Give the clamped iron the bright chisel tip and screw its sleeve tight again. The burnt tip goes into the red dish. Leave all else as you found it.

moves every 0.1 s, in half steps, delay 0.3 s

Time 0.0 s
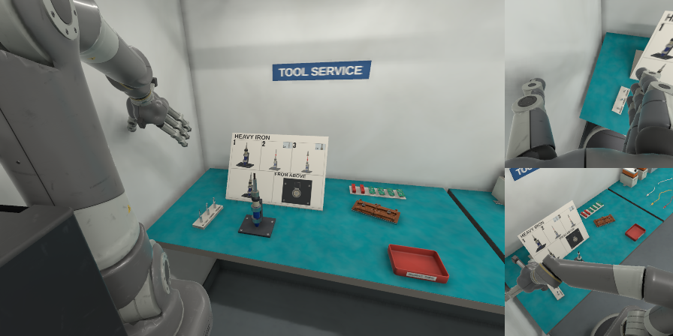C525 R418553450486573567598519500153t500408676i530590678m500590678r470590678e449485309

hold
R500496500
R500486500e500488500
R500474500e500472500
R500464500e500462500
R500456500e500460500
R500448500e500460498
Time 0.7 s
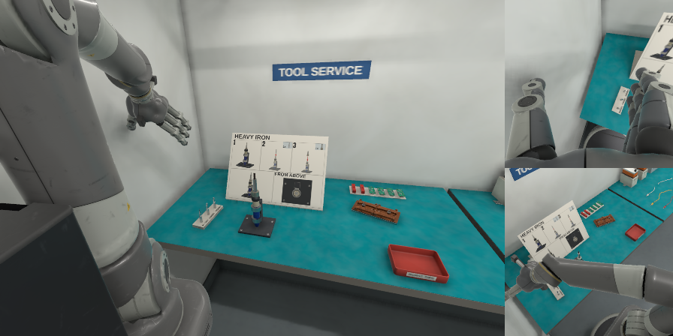C525 R418551450486573567598519500153t500408676i530590678m500590678r470590678e449484309

R500452500e500460498
R500460500e500460500
R500462500e500460500
R500460500e500460500
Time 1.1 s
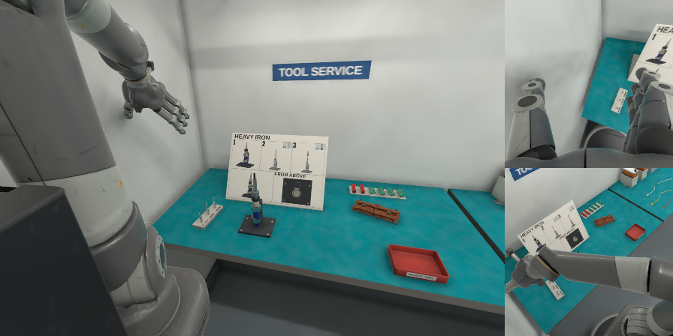C525 R418540450486573567598519500153t500408676i530590678m500590678r470590678e449475309

R500462498e500460500
R500462500e500460500
R500462500e500460500
R500460500e500460500
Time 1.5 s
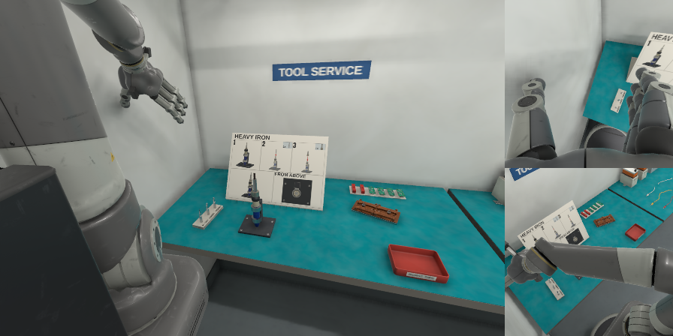C525 R417532450486573567598519500153t500408676i530590678m500590678r470590678e449466309

R500460500e500460500
R500460500e500460500
R500462500e500460500
R500464500e500460500
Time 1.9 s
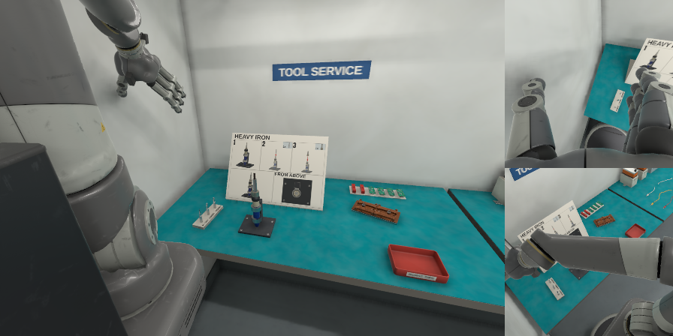C525 R417523450486573567598519500153t500408676i530590678m500590678r470590678e449458309

R500472500e500460502
R500482500e500472502
hold
hold
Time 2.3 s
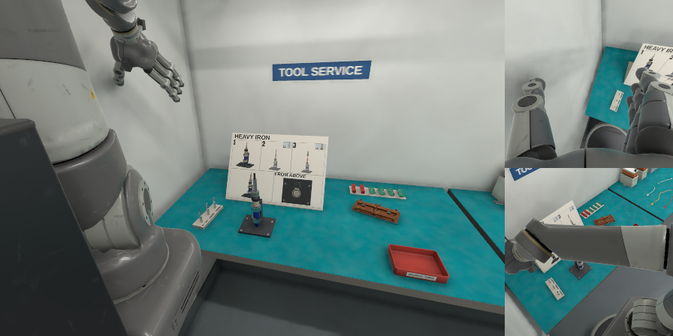C525 R417515450486573567598519500153t500408676i530590678m500590678r470590678e449449309

hold
B492500493
B479500481
B467501470
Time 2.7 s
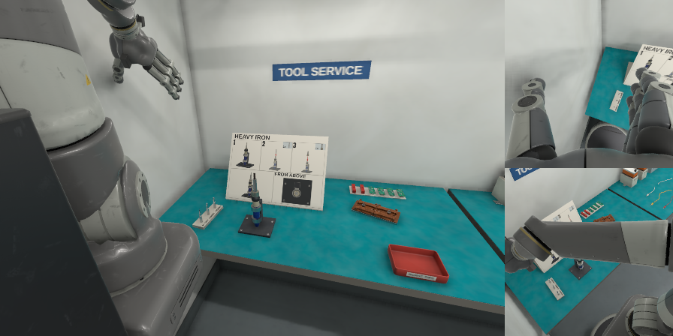C525 R417513450486573567598519500153t500408676i530590678m500590678r470590678e449445309

R502496492 B465501468
B474501477
hold
R498504508
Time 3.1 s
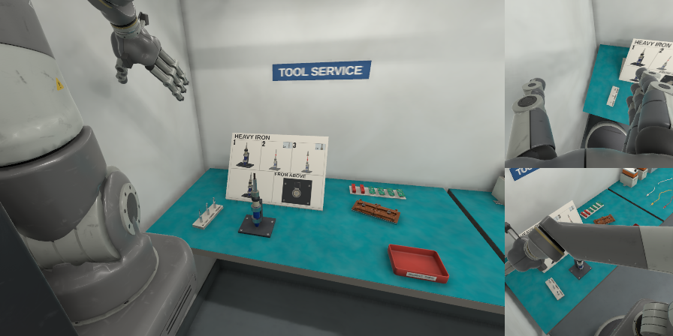C525 R426513439491573568598519492153t500408676i530590678m500590678r470590678e446445297

R499502506
R500498498
hold
hold
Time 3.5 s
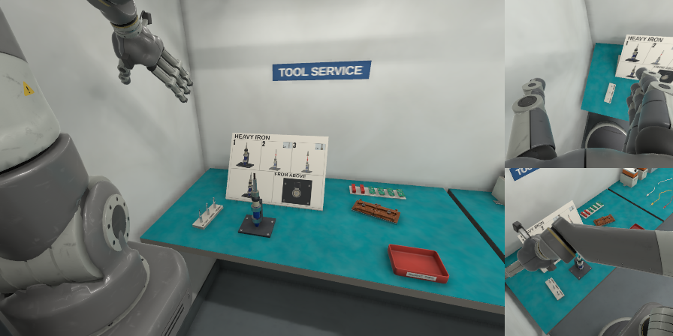C525 R428514438492573568598519491153t500408676i530590678m500590678r470590678e446445294

hold
hold
hold
Ri500504499r500504499
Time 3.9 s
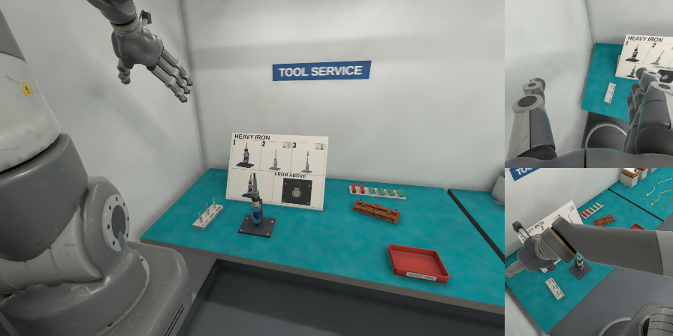C525 R428513438492573568598519491153t500408676i530590678m500590678r470590678e446445294

Ri500514494r500514494
Ri500522488r500522488
Ri500522487r500522487
Ri500516489r500516489
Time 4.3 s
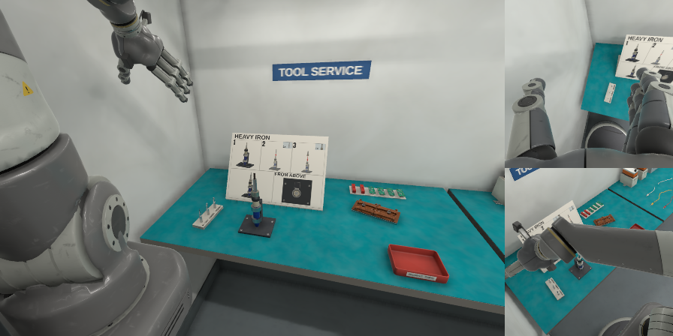C525 R428513438492573568598519491153t500408676i530593677m500590678r470593677e446445294

Ri500513490r500513490
Ri500506495r500506495
Ri500509492r500509492
R502502500t500502500i500506495m500499500r500506495
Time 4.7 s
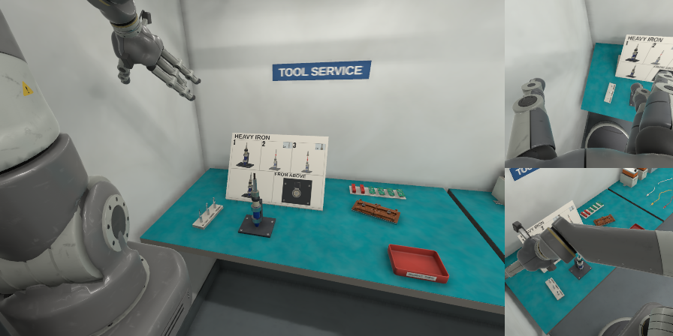C525 R428513437492573568598519491153t500407676i530617664m500590678r470617664e446445294

R524524495496504499500t500510500m500490500
R556554486493508496500t500512500m500488500
R578574483489510495500t500511499m500489499
R586580480487510495500t500509499m500490499
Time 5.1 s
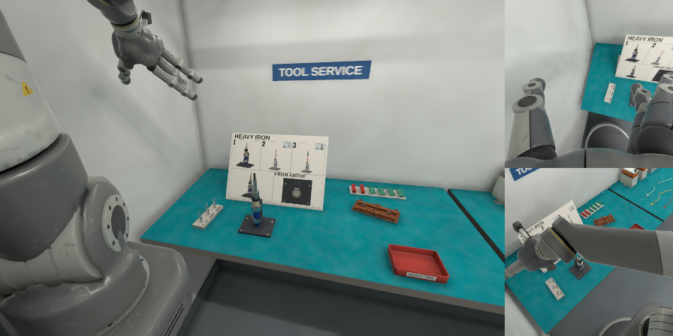C525 R428514437492573568598519490153t500409676i530623658m500589678r470623658e446445294

R586582480487512495500t500507500m500489500
R587582479489512493500t500507500m500488500
R587580477489512493500t500507500m500488500
R589578477487514493500t500507500m500488500
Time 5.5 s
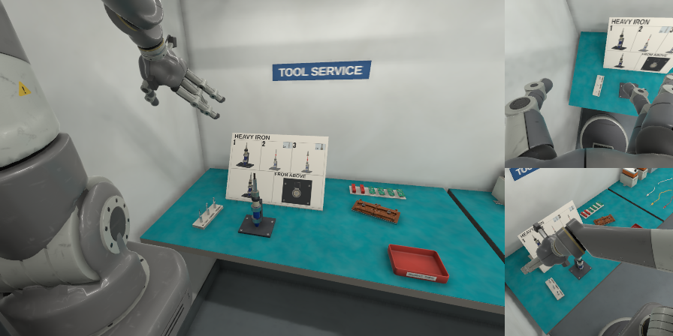C525 R445531433500579561597515482128t500422676i530625657m500574678r470625657e445445297

R589580477487514493500t500507500m500488500
R589580477487512493500t500508500m500488500
R589578477489512493500t500509500m500488500
R589578477489514493500t500509500m500488500
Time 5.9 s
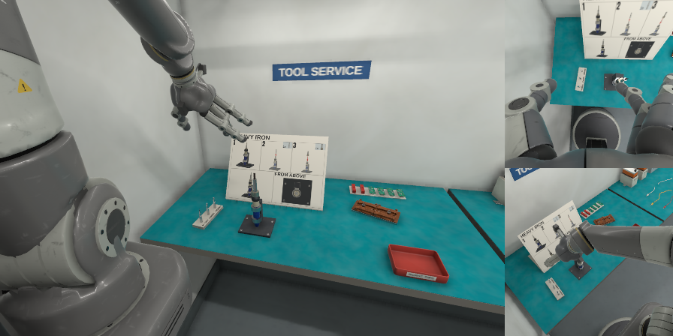C525 R465549428509584554595508471106t500430676i530625657m500559678r470625657e445444304

R585576478491512494500t500510500m500488500
R578568481495510497500t500510500m500488500
R553546485498508500500t500510500m500489500
R522518493t500509500m500495500
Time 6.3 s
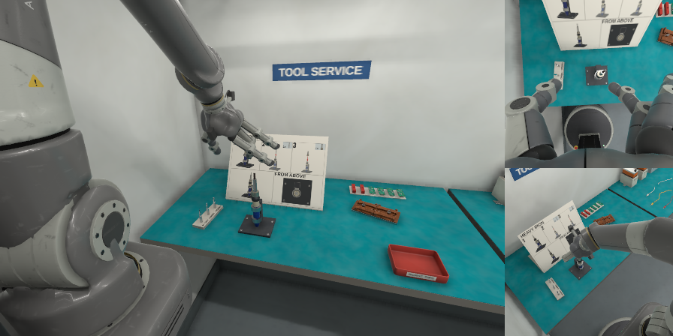C525 R485566423517588545593501462083t500439676i530625657m500545678r470625657e446445317

Rt500511500m500496500
Rt500512500
Rt500512500
R501500504497510505500t500504500m500498500
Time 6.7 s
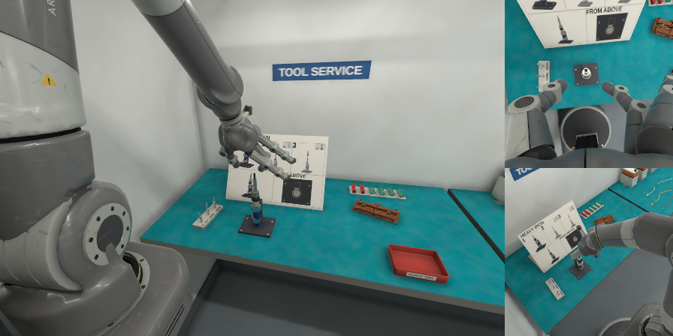C525 R494574421519588543591500459061t500451676i530625657m500534678r470625657e448446327

R504500519493538523500t500511497i500498502m500482495r500498502
R511500535488566536500t500505499i500500499m500499500r500500499
R514506540483580541500t500512497i500498501m500487496r500498501
R512512538481586539500t500501501i500501499m500509502r500501499
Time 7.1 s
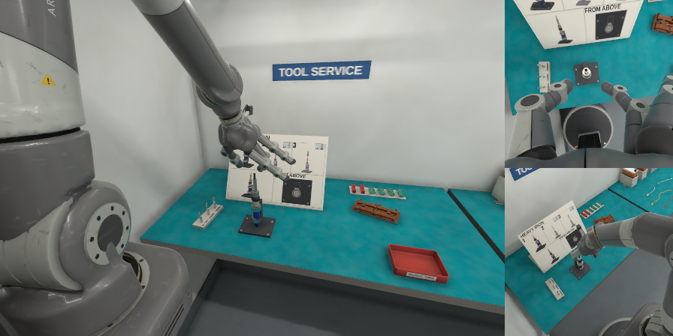C525 R494574422518590540588503452049t500460676i530625657m500532678r470625657e448446327

R508522530478590532500i500505496r500505496
R505532522477590528500i500505496r500505496e488548600
R503542513479588522500i500503497r500503497
R503548507482586514500
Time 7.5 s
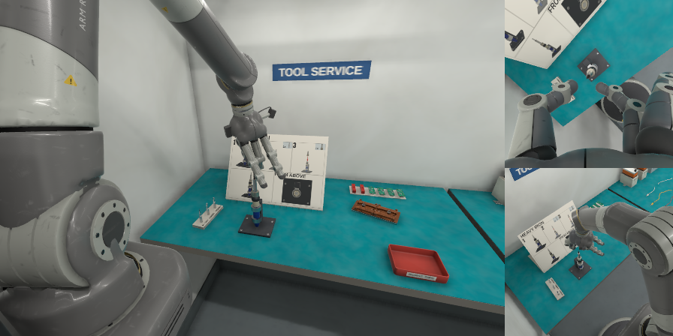C525 R497576429509598519539514409035t500468675i530620661m500525676r470620661e448451344

R502554500490582508500i500501499r500501499
R500562500498578502500i500503497r500503497
R500566498500576500500
R500564498500570500500t500504500i500502498m500497500r500502498e467544548
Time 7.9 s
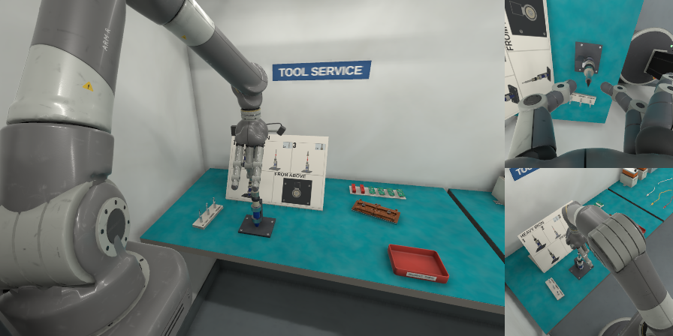C525 R497588431500600500464500407043t500465676i530622659m500532678r470622659e444465368

R502552498500542498500t500505500m500496500e462544543
R500538500500514498500t500505500m500496500e471534530
R500518500t500505499m500494499e487516513
Rt500514496i500499500m500479494r500499500e495502503
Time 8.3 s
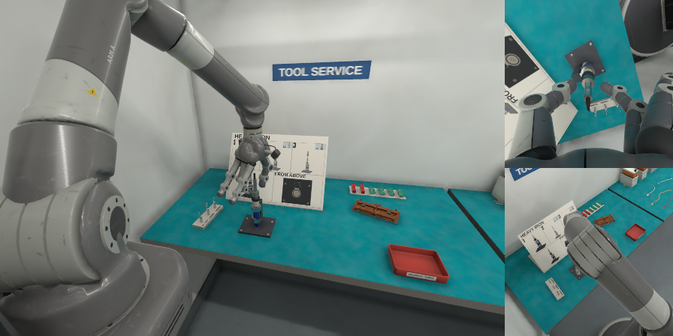C525 R497600431499600499425499434041t500467676i530622660m500531678r470622660e440472376

Rt500504499i500503497m500494499r500503497
Rt500498501i500505496m500504502r500505496
Rt500494502i500506494m500509503r500506494
R500502502m500508502
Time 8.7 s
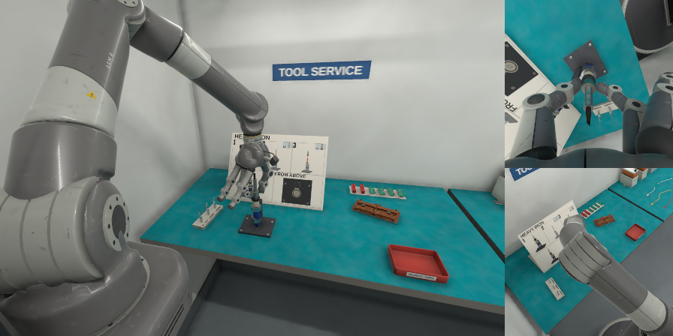C525 R497604431500600500424500435021t500475674i530619662m500519676r470619662e436477380

R498502502t500503500i500502498m500497500r500502498
R498502502t500505500
R500500502500498500500
Rt500505500m500495500
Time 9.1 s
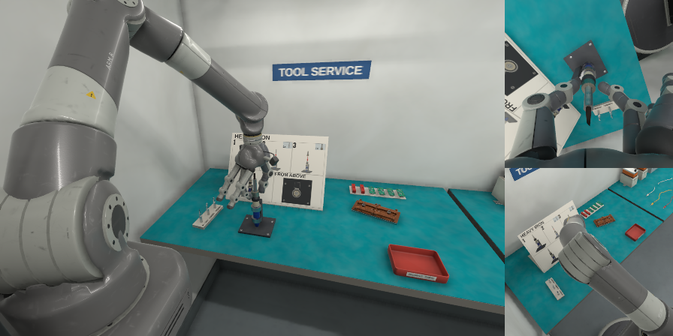C525 R497604432500600500424500435033t500471676i530624657m500527678r470624657e436477380

Rt500502500m500499500
Rt500510496i500497503m500484494r500497503
R500500500502492500500t500524489i500493506m500464482r500493506
R500500498500454500500t500534482i500493506m500451469r500493506
R500498500500414500500t500532483i500492506m500453471r500492506
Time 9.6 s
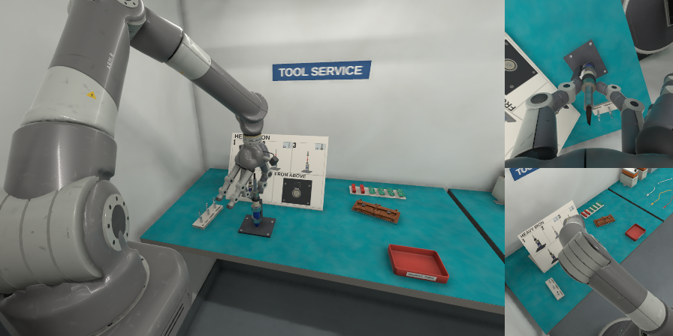C525 R497604432500600500424500435022t500476676i530625657m500521678r470625657e436477380

R500498500500396500500t500532484i500492506m500455472r500492506
R500498500500392500500i500492506m500456473r500492506
R500498500500392500500t500531485i500492505r500492505
R500498500502392500500t500530485i500492505m500456474r500492505
